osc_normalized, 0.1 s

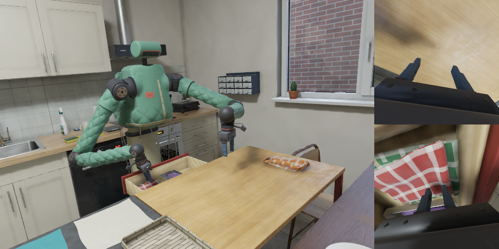R 431 -278 65, 2 25 -97, -100 0 -2, 26. L 832 16 252, 0 0 -100, 31 -95 0, 77. Base. Camera 1664 -899 707, -77 60 -23, 63 78 -8

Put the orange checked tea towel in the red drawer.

[-0.007, -0.003, 0.028, 0.000, 0.000, 0.000, 0.53, 0.000, 0.000, 0.000, 0.000, 0.000, 0.000, -0.40, 0.000, 0.000, 0.000]
